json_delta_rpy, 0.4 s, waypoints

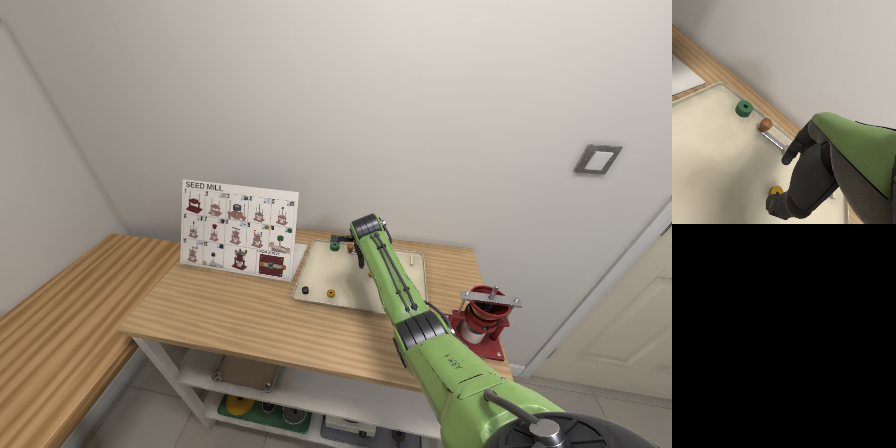R 652 -403 963, -3 -3 -100, 82 -57 -1, 26, tips 15 18 125, 15 75 125, 6 43 74, -10 40 66. Base. Camera 127 -40 1581, 71 -36 -61, -46 -89 0

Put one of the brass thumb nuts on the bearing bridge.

{"arm": {"position": {"x": -6.6, "y": -41.6, "z": -37.7}, "rotation": {"roll": 1.2, "pitch": -1.6, "yaw": -6.6}, "grip": 0.21, "thumb": {"thumb_x": 0.6, "thumb_y": 2.2, "thumb_z": -0.4}, "index": {"index_x": 0.6, "index_y": -1.5, "index_z": 0.2}, "middle": {"middle_x": 0.0, "middle_y": 0.1, "middle_z": -0.2}, "ring": {"ring_x": 0.0, "ring_y": 0.0, "ring_z": 0.1}}}
